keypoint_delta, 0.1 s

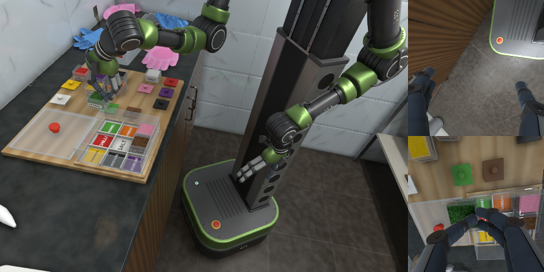R -243 532 669, -6 100 1, 98 6 -20, 0, tips 0 -6 145, 12 8 146, -12 8 146. L 278 750 564, -35 93 -15, 85 38 36, 126, tips 0 75 145, 12 -74 147, -12 -74 147. Base. Camera 1537, 9 71 70, 99 -12 0

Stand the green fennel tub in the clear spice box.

R529505476502501499502501500t500514493i500489495m500488495 L500500500 B500500500
